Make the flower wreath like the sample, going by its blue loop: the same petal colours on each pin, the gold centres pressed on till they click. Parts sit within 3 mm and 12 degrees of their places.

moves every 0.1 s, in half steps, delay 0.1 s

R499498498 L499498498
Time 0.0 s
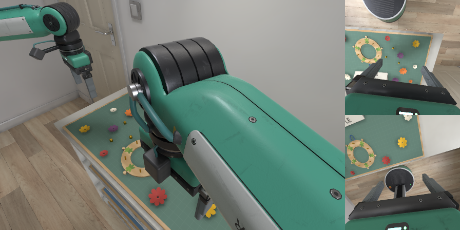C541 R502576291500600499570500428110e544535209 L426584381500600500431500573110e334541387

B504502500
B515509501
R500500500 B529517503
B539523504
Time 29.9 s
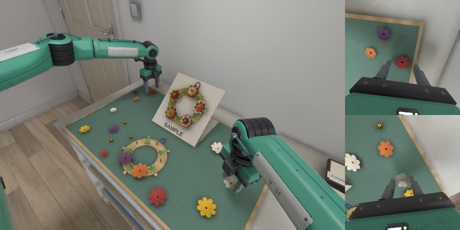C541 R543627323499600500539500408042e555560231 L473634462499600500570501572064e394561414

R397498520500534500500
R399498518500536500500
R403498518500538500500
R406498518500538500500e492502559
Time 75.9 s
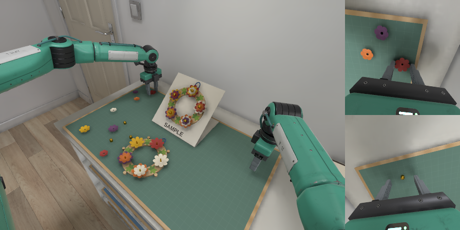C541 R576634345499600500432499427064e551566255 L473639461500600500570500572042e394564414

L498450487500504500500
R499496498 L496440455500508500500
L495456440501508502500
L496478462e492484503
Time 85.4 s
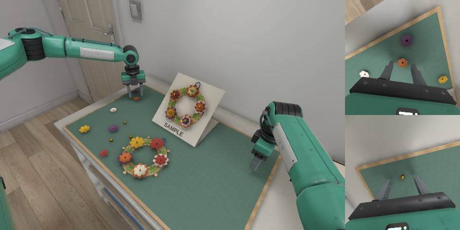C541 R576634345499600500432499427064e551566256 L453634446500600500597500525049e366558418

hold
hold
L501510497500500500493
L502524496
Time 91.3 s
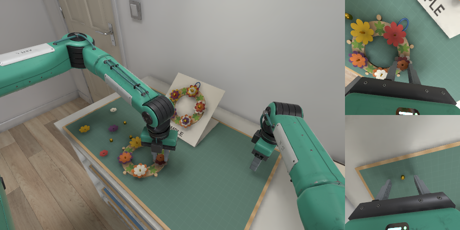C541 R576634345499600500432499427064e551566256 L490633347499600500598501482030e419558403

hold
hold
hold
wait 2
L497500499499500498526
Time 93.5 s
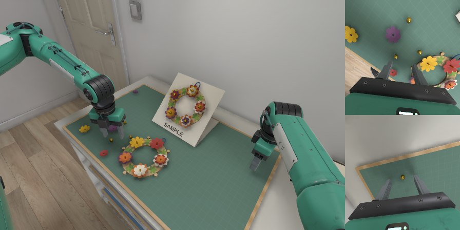C541 R576633345499600500432499427064e551566256 L441630371500600500599500487056e367554418

L396498547499496503500
L401498546
L402500545501498502500
L412502541
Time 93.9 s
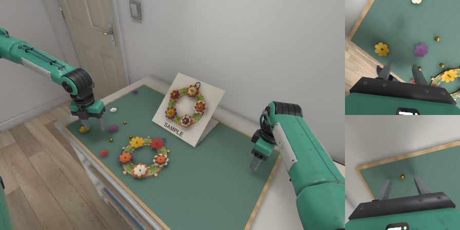C541 R576634345499600500432499427064e551566256 L420630381500600499599500489056e338554414

L426508534500498500500
L448514523
L472520512501498502500
L489518502
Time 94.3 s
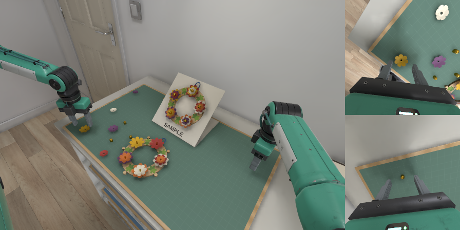C541 R576633345499600500432499427064e551566256 L406632388500600499600500490056e317556405

L497508499
hold
hold
hold
hold
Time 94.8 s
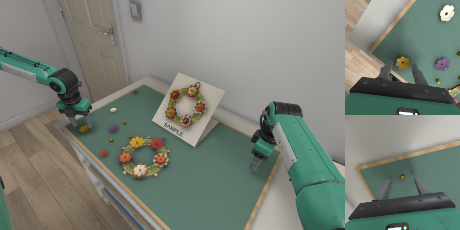C541 R576634345499600500432499427064e551566256 L405634388500600500600500491056e316557404

hold
hold
L501498497
L502498496
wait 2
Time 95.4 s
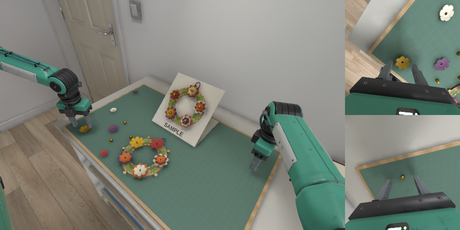C541 R576634345499600500432499427064e551566256 L405634388500600500600500491056e316557404

hold
L502510496500500500496
L504520495
L502522496
L499516496
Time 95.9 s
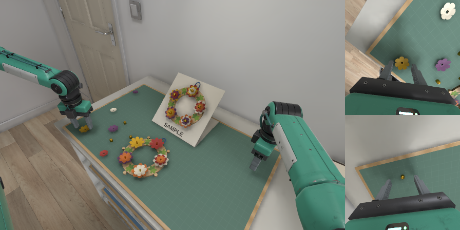C541 R576634345499600500432499427064e551566256 L406636387500600500600500491052e318557405

L499508498501500497500
L499500498
hold
hold
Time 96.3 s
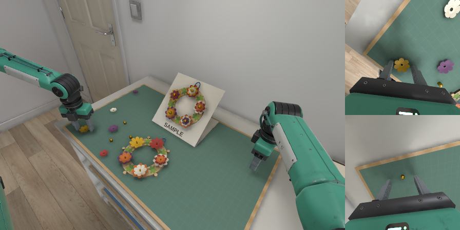C541 R576634345499600500432499427064e551566256 L406639387501600500600499491052e318558405

hold
L501498497501500502490
hold
hold
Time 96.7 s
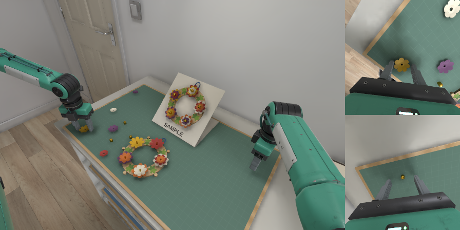C541 R576634345499600500432499427064e551566256 L406639387500600500600500491043e318558405

hold
hold
hold
L501478497
L509456496
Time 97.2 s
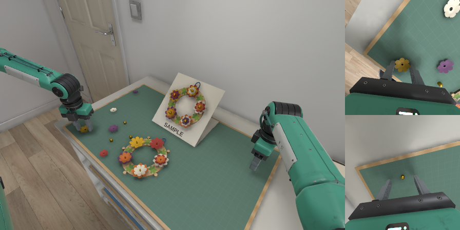C541 R576634346499600500432499427064e551566256 L406637387500600500600500491042e318558405

Re499500506 L536446490499496498500e535480520
L564450480500492500500
L588468476500490500500
L598488474500490500500
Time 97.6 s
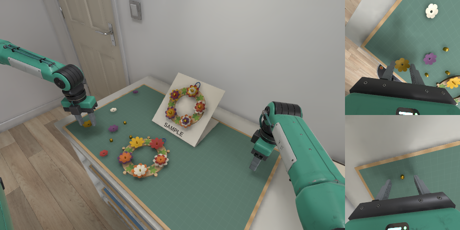C541 R576634345499600500432499427064e551566256 L415628385500600500600500494042e325554409

L601498470500490500500
L599498471500490500500e626494528
L599496471500488500500e626494518
L600496473502488499500e619498511
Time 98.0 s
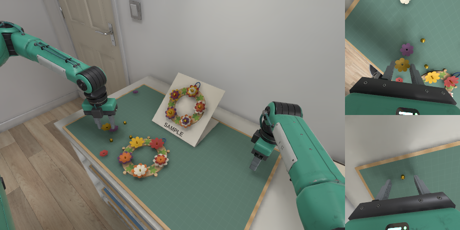C541 R576634346499600500432499427064e551566256 L439628379499600500600501503042e358552417

L602498472501488497500e618498502
L600500473499490498500
L600498473500490500500
L599498471502488499500
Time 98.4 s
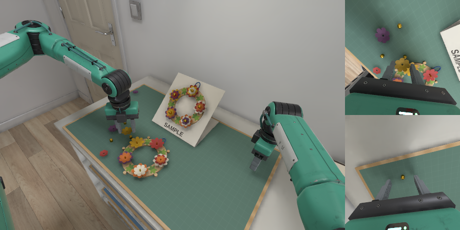C541 R576634345499600500432499427064e551565256 L459628374499600500599501511042e376552417

L596498473501490497500
L588500476499492498500e588504476
L576502480500494500500
L559504484502494499500
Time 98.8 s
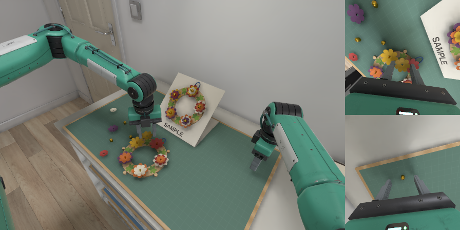C541 R576634345499600500432499427064e551566256 L481628368499600500598501518042e401553412

L535510488
L515514494
L504510499
hold
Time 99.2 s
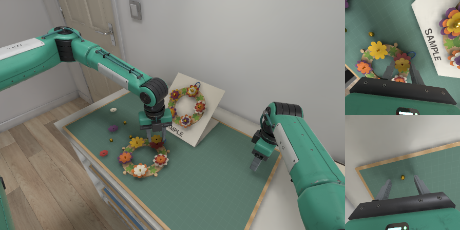C541 R576634345499600500432499427064e551566256 L486631366500600500598500520042e406555410

hold
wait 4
L496498501
hold
hold
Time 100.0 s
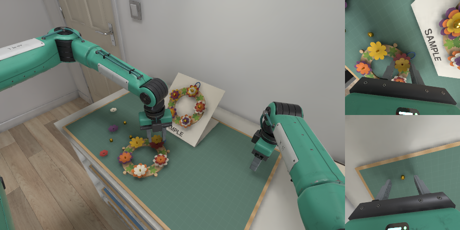C541 R576634345499600500432499427064e551566256 L486631367500600500598500520042e406555410

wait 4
L499502498498500501500
L499508498
L497514499
L496518498
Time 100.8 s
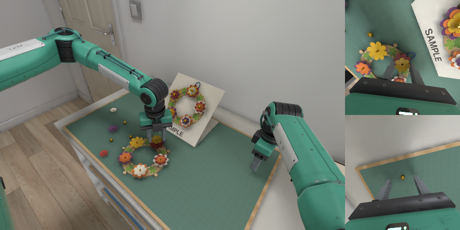C541 R576634345499600500432499427064e551566256 L486631367499600500598501520042e406556410

L497518499
L499514498
L499508498
hold
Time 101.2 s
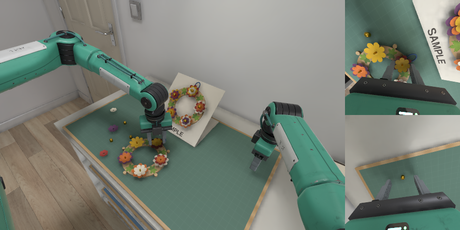C541 R576634345499600500432499427064e551566256 L486635367499600500598501520042e406558410

hold
hold
hold
L497498499499498498507
hold
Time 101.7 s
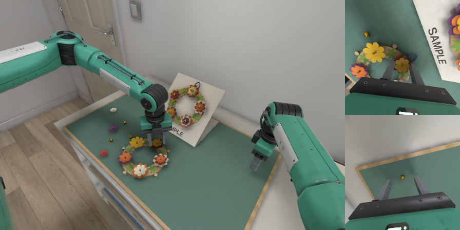C541 R576634345499600500432499427064e551566256 L486636366499600500598501520042e406558410

L497498499500500500500
hold
L493488505
L485472513
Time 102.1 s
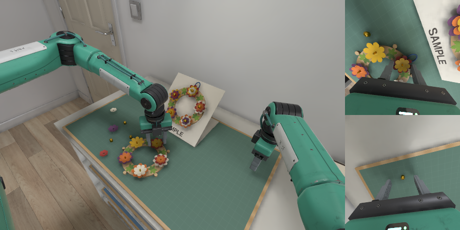C541 R576634345499600500432499427064e551566256 L486636367499600499598501520049e406558410

L465466531500502500500
Re497502507 L441474552500506500500e434480524
L425486568500508500500e412484527
L420492574500508500500e405492524
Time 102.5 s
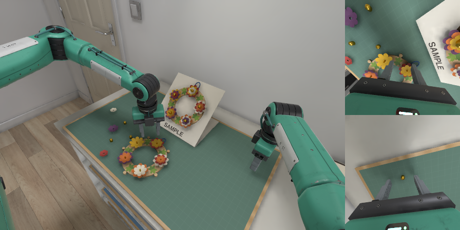C541 R576634345499600500432499427064e551565256 L477630375499600500598501517049e397555413

L420496574500508500500e400500520
L418496575500508500500e403494513
L417502574500508500500
L420500574500508500500
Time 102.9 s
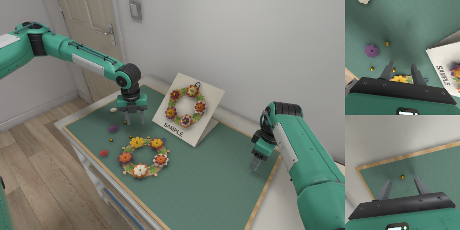C541 R576634345499600500432499427064e551565256 L460630391500600499599500511049e376553417

L420498574501508502500
L417498574501508502500
L419498573502508499500e417498489
L422498570502506499500e421496487
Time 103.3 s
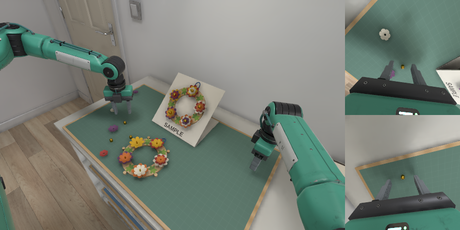C541 R576634345499600500432499427064e551566256 L441630409500600499600500505049e350554416

L432500564501506502500
L441508552501506502500
L460516537
L479520519
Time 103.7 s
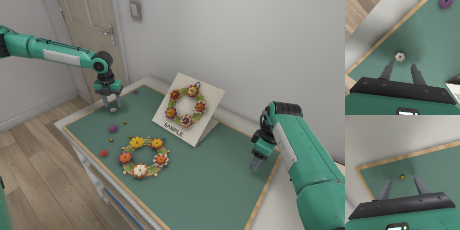C541 R576634345499600500432499427064e551565256 L429631420500600500600500501049e340554414

L492516506
hold
hold
hold
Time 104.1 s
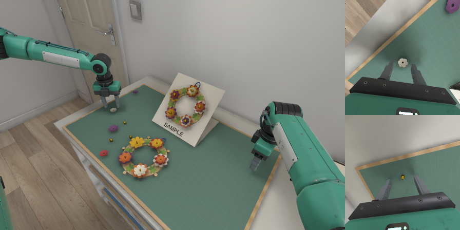C541 R576634346499600500432499427064e551565256 L428634422500600500600500501049e337555413

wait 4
L502498496
hold
hold
hold
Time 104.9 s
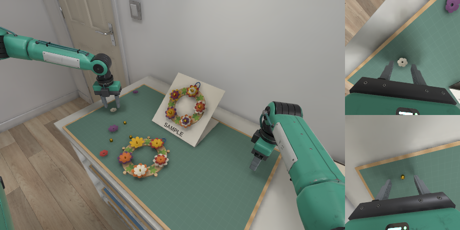C541 R576634345499600500432499427064e551565256 L428634422500600500600500501049e338555414

L501512497500500500493
L501524497
L501524497
L499518496
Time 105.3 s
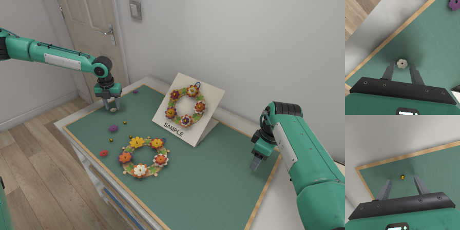C541 R576634346499600500432499427064e551565256 L428638422500600500600500501042e339557414

L499508496500502500500
hold
hold
hold
hold
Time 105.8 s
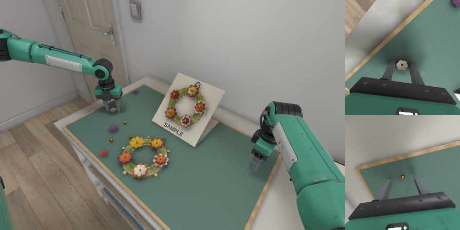C541 R576634345499600500432499427064e551565256 L428639421500600500600500500042e339557414

L501498497500500500489
hold
hold
L499498498
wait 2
L502474496500498500500
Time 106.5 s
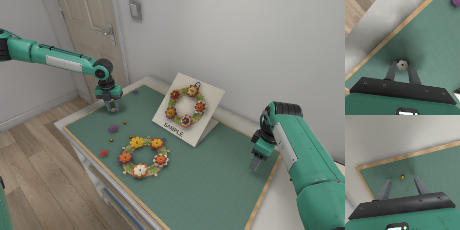C541 R576634345499600500432499427064e551565256 L428639421500600500600500500032e339557414

Re498502508 L508450490500496500500e506480501
L531444467500494500500
L556452444500490500500
L575470429500488500500
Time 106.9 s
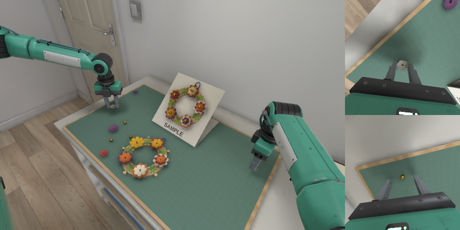C541 R576634345499600500432499427064e551565256 L431632419500600499600500503032e340554414

L581490423500486500500e593494516
Re496512505 L580498419500486500500e599494510
L580498419500486500500e602498508
L580498419500486500500e602504503
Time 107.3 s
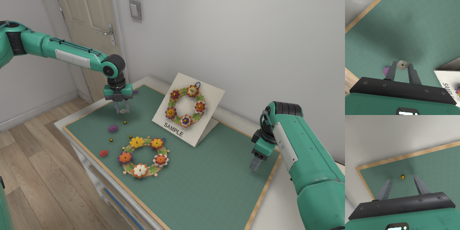C541 R576633346499600500432499427064e551566256 L448628403500600500599500513032e358552417

L581498420500486500500e607504497
L581498420502486499500e608502492
L581500420500486500500e605506487
L579498421499486498500e603508480
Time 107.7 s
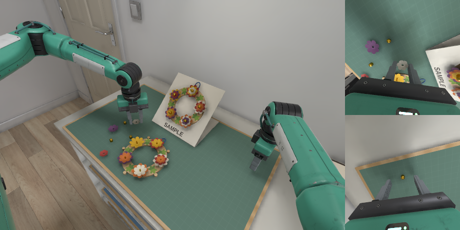C541 R576634345499600500432499427064e551567256 L467628384499600500597501524032e385553416

L575498425499488498500e595504476
Re497496507 L565500436501490497500
Re497496507 L550506449500492500500e569512477
L532508466
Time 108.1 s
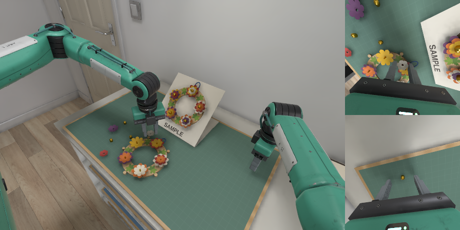C541 R576634345499600500432499427064e551567255 L481629371499600500595501532032e400553412

L515518483
L505510497
L499502498
hold
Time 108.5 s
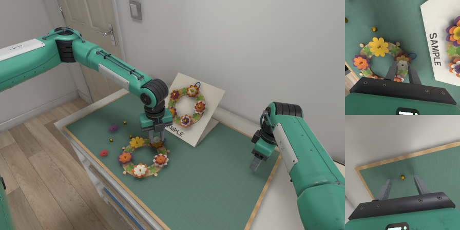C541 R576634345499600500432499427064e551566256 L486631366499600500594501533032e406556410

hold
hold
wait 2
L496500501
hold
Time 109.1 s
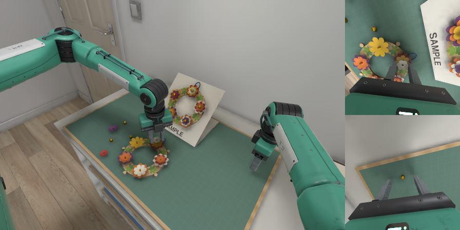C541 R576634345499600500432499427064e551566256 L486631366499600500594501533032e406556410

hold
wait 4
L498502501
L498506501502500499500
L499510498
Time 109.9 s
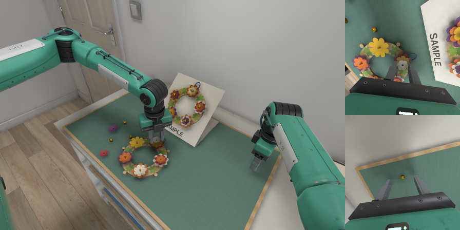C541 R576634345499600500432499427064e551566256 L486632366499600500594501533032e406556410

L499512498
L497512499
L497510499
hold
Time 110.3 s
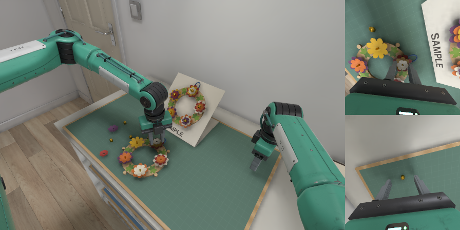C541 R576634345499600500432499427064e551566256 L486635366500600500594500533032e406558410

hold
hold
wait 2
L497500499500500500506
hold
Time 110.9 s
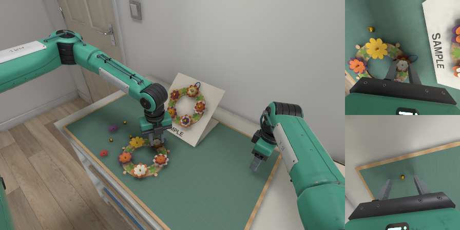C541 R576634345499600500432499427064e551566256 L486635366500600500594500533032e406558410

hold
hold
L491488501500498500500
L480474506500494500500
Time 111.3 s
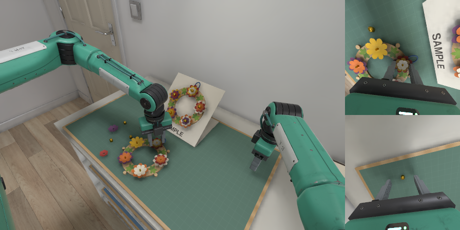C541 R576634345499600500432499427064e551566256 L485635367499600500594500534038e406557410

L459468514499488498500
L432476525499478498500e435486522
Re498498511 L415488532500470500500e419488524
L411496532500466500500e415492522
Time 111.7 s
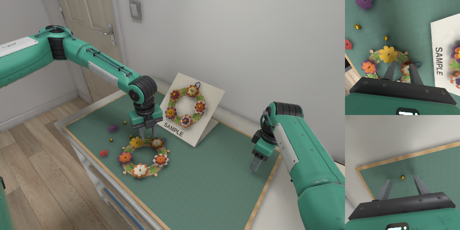C541 R576634345499600500432499427064e551566256 L475630371500600500589500545038e397555413

Re497510507 L418502529500470500500
L432508525500476500500
L450518515499484503500
L474520508499492503500
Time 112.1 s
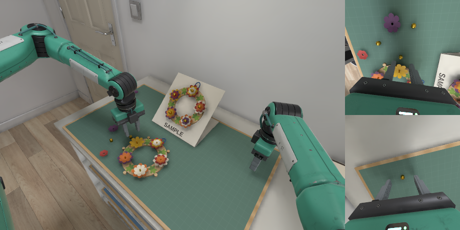C541 R576634345499600500432499427064e551566256 L459631376501600500578500562038e379554417

L489516502
hold
L499500498
hold
hold
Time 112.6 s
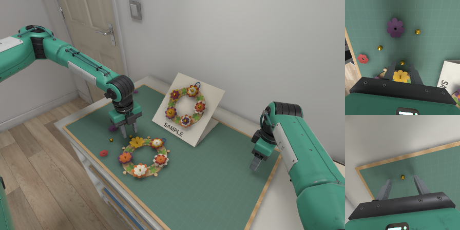C541 R576634345499600500432499427064e551566256 L457634377499600500577501563038e376556417

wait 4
L501498497
hold
hold
hold
L499510498
L499522498
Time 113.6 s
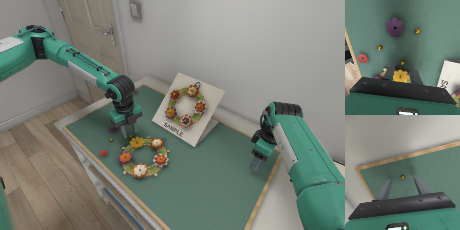C541 R576634345499600500432499427064e551566256 L457634377499600500577501563038e377556417

L499524498
L499518498
L499508498
hold
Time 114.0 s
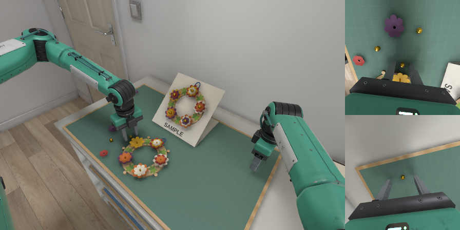C541 R576634345499600500432499427064e551566256 L458639377499600500577501563038e377559417

hold
hold
hold
L499498498500500500462
hold
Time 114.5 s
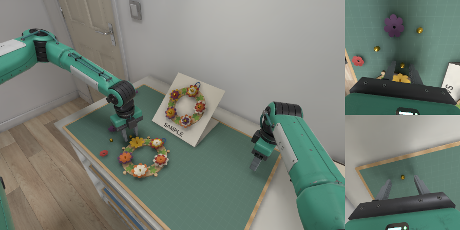C541 R576634345499600500432499427064e551566256 L458639377499600500577501563026e377559417

hold
hold
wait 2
L501476497
L508452494e508474502
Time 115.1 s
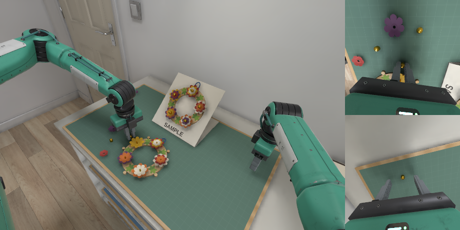C541 R576634345499600500432499427064e551566256 L458639377499600500577501563012e378559417

L538444484e540470495
L568452473e574478488
L590472465e594492482
L594488464e600504475
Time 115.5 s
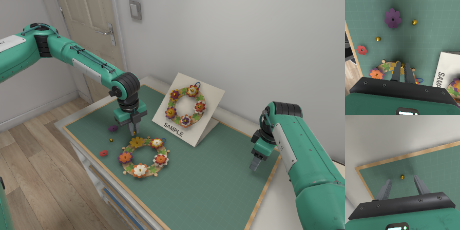C541 R576634345499600500432499427064e551566256 L465629374499600500577501563012e385554416

L582500468e586508473
Re497510507 L564506473e566508476
L539512483
L522512493
